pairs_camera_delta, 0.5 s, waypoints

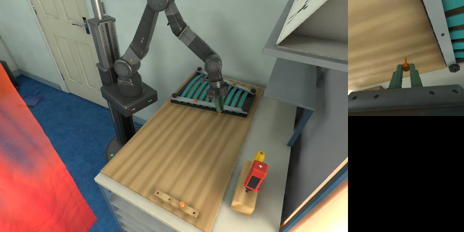R 231 -39 999, 24 87 44, 70 -47 54, 15. Base. Camera 745, 1 -74 -67

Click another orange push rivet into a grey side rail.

position x=+31 y=-59 z=+74 rotation rx=+0.3 ry=-6.0 rz=-5.6 grip=-15 | base forward=+0 left=+0 turn_left=+0.0
